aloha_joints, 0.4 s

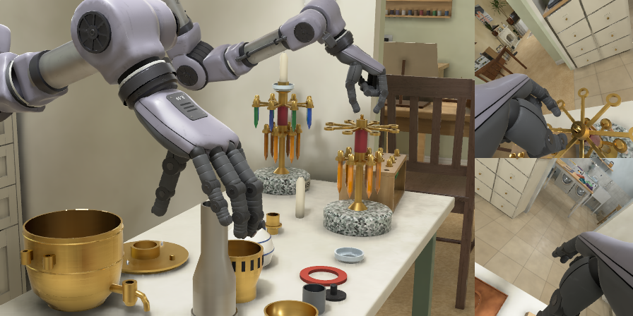R joints 25 25 86 26 -74 -2, 600 -440 270, 0 0 -100, 100 0 0, 96, tips 15 -12 123, 26 105 124, 5 106 125, -16 106 122, -40 102 103. L joints 6 25 109 5 -83 34, 497 433 266, 0 1 -100, -88 -48 -1, 14, tips 15 -26 124, 22 -68 125, 5 -43 74, -11 -40 66, -27 -37 59. Torso joints 706. Base. Camera 989 -1107 506, -45 86 -22, 88 47 1
[0.112, 0.430, 1.900, 0.088, -1.443, 0.586, 0.15, 0.015, -0.026, 0.124, 0.022, -0.068, 0.125, 0.005, -0.043, 0.074, -0.011, -0.040, 0.066, -0.027, -0.037, 0.059, 0.441, 0.441, 1.497, 0.449, -1.299, -0.033, 1.00, 0.015, -0.012, 0.123, 0.026, 0.105, 0.124, 0.005, 0.106, 0.125, -0.016, 0.106, 0.122, -0.040, 0.102, 0.103, 0.706, 0.000, 0.000, 0.000]

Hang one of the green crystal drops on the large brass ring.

[0.080, 0.684, 1.707, 0.331, -1.210, 0.607, 0.07, 0.015, -0.027, 0.124, 0.022, -0.066, 0.125, 0.005, -0.044, 0.074, -0.011, -0.039, 0.066, -0.027, -0.037, 0.060, 0.441, 0.442, 1.497, 0.449, -1.299, -0.033, 1.00, 0.015, -0.012, 0.123, 0.026, 0.105, 0.124, 0.005, 0.106, 0.125, -0.016, 0.106, 0.122, -0.040, 0.102, 0.103, 0.706, 0.000, 0.000, 0.000]
